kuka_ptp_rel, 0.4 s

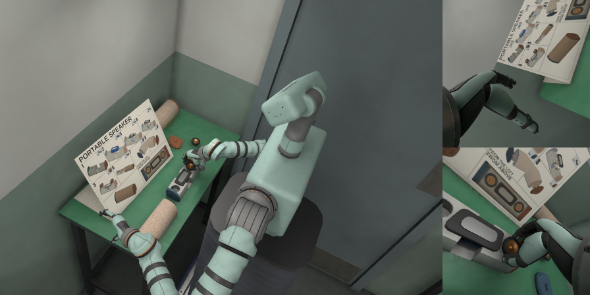R joints 7 27 -39 120 25 -105 92, 362 -163 51, 0 -1 -100, 97 -23 0, 37, tips 13 15 104, 18 65 105, 3 64 105. L joints -3 60 -27 119 -10 -31 59, 436 299 134, 61 8 -79, -73 45 -51, 81, tips 13 10 103, 18 -89 104, 3 -89 105. Torso joints 356. Base. Camera -11 800 1263, 18 -67 -72, -89 -43 18

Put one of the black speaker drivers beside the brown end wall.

R: PTP_REL {A1 0.10, A2 -0.07, A3 -0.11, A4 -0.36, A5 -0.18, A6 0.31, A7 -0.03}
R: GRIP(40.1)
R: SET_thumb({thumb_x -0.6, thumb_y -13.3, thumb_z 2.4})
R: SET_index({index_x 0.6, index_y 9.0, index_z 1.3})
R: SET_middle({middle_x -0.3, middle_y 6.2, middle_z 1.0})
